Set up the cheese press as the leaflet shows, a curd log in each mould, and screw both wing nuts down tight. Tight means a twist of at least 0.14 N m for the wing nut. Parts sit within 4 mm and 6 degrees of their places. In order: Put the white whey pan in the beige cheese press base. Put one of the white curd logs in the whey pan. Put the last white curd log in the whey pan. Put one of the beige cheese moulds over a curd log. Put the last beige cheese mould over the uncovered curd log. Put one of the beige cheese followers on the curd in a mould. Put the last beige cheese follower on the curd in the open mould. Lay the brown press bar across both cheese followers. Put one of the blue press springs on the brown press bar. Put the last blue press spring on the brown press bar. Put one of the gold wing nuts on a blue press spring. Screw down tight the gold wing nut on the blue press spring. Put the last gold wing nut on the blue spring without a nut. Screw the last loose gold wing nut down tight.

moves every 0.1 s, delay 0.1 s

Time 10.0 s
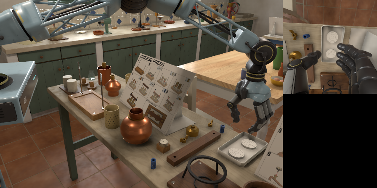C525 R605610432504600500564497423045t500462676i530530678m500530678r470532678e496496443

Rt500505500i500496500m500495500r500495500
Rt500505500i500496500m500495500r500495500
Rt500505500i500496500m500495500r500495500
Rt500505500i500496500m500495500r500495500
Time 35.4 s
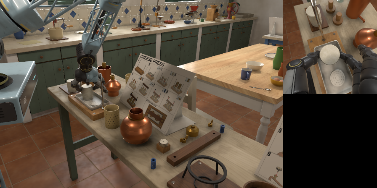C525 R428619530483583554596501529057t500458676i530595676m500538678r470599675e487472437

hold
Rt500506499m500490498
Rt500500501m500499500
Rt500499500m500501500
hold
Rt500499499m500501500
hold
Rt500495500i500502499m500505500r500502499
R500497500t500491500i500515492m500509500r500513492
R499487502t500489500i500517491m500511500r500515490
R496475505i500516490m500509500r500515490
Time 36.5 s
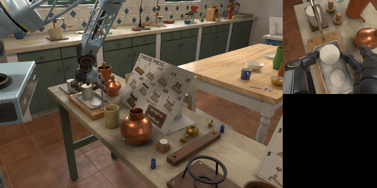C525 R428618530483583554596501529068t500453676i530603672m500545678r470606671e486470437

R487466514499501500500t500495500i500515489r500514489
R479462523499503500500i500513490r500511492
R472464532498504500500i500509493r500507494
R470468536498505499500i500505496r500504497e447464531
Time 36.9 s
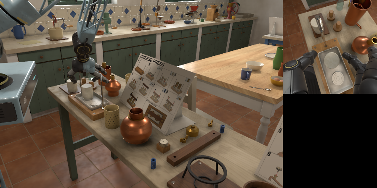C525 R422604537485583553597501526081t500447676i530621660m500551678r470622659e469452443

R468471538499506499500e453473528
R468474537499506499500i500502499e459481525
R467477538498506499500e467490525
R465483540498506500500e480502527
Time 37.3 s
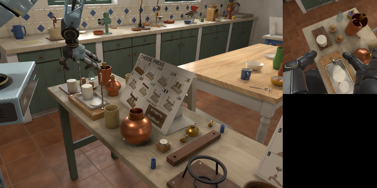C525 R409592552490584553598501518081t500446676i530625657m500551678r470625657e451444454

R468503536498506500500e495520536
R474525530499506499500
R484541519499506499500
R492546509499505500500
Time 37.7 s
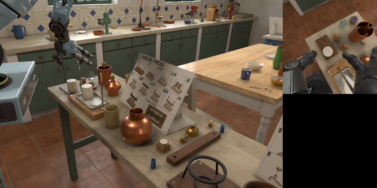C525 R396596567495586551600500509082t500446676i530625657m500551678r470625657e450456471

R497538501500504500500
R501527499500503500500
R500514499500502500500
hold
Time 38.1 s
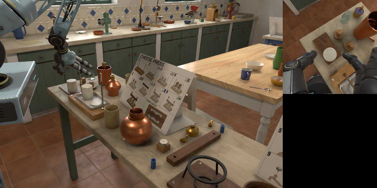C525 R395610568498587550600501504082t500446676i530625657m500551678r470625657e454466478

R500500499
hold
hold
hold
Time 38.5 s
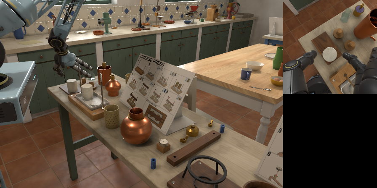C525 R395611568498587550600501503082t500446676i530625657m500551678r470625657e454467479

R500508500t500503500m500497500
R500517500t500505500m500495500
R500525500t500505500m500495500
R500527499t500505500m500495500
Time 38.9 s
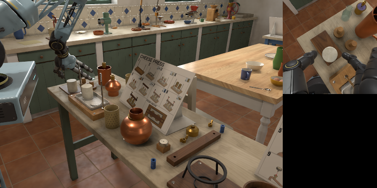C525 R395617568498587549600500503075t500450676i530625657m500548678r470625657e456473482

R500523499501500500500t500505500m500495500
R500516499t500505500m500495500e509520505
R501508500t500505500m500495500e506512502
Rt500505500m500495500e502505501
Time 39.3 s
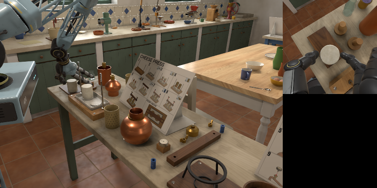C525 R395625567498587550600500503065t500454676i530625657m500543678r470625657e459481484

R500500500t500505500m500495500
Rt500505500m500495500
Rt500505500m500495500
Rt500502500
R500498500t500506499i500497502m500490498r500497502
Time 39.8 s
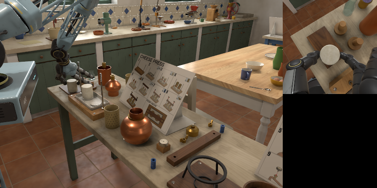C525 R395625568498586550600500503056t500459676i530625657m500539678r470625657e460482484

R500489500t500510498i500493506m500483496r500493506
R500477500t500512497i500493506m500482495r500492506
R500462499t500513497i500492506m500481495r500492506
R500452499i500492506r500492506e482454480
